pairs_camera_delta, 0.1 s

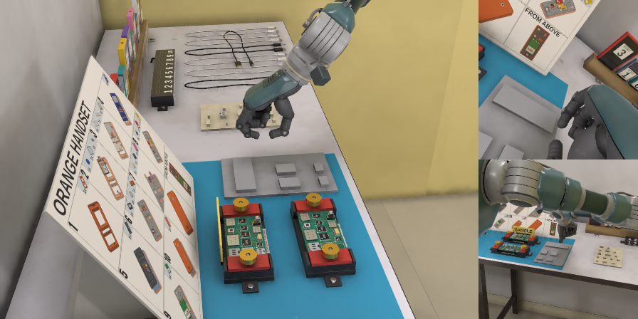R 49 -40 1084, 1 84 54, -100 1 0, 7, tips 18 31 106, 18 63 108, 6 44 74, -10 40 66, -22 39 60. Base. Camera 616, -2 -84 -54

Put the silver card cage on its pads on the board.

position x=-18 y=-38 z=+59 rotation rx=-0.1 ry=-0.1 rz=+0.0 thumb thumb_x=-1 thumb_y=-1 thumb_z=+0 index index_x=+0 index_y=+0 index_z=+0 middle middle_x=+0 middle_y=+0 middle_z=+0 ring ring_x=+0 ring_y=+0 ring_z=+0 little little_x=+0 little_y=+0 little_z=+0 | base forward=+0 left=+0 turn_left=+0.0
